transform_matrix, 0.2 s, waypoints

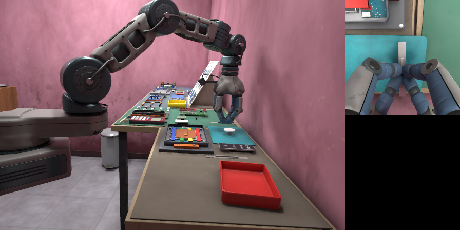R 679 -182 45, -1 1 -100, 100 2 -1, 6, tips 0 -13 156, 11 0 157, 0 12 156, -13 0 156. Base. Camera -26 -689 240, 64 74 -21, 76 -65 3
matrix: -0.017 1.000 -0.005 0.679 1.000 0.017 0.006 -0.182 0.006 -0.005 -1.000 0.045; gripper: 0.006; thumb: 0.000 -0.013 0.156; index: 0.011 0.000 0.157; middle: 0.000 0.012 0.156; ring: -0.013 0.000 0.156
base: 0.000 0.000 0.000

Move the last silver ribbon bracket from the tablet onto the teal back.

matrix: -0.027 1.000 0.001 0.680 1.000 0.027 -0.002 -0.183 -0.002 0.001 -1.000 0.026; gripper: 0.000; thumb: 0.000 0.005 0.145; index: -0.015 0.000 0.139; middle: 0.000 -0.015 0.139; ring: 0.014 0.000 0.139
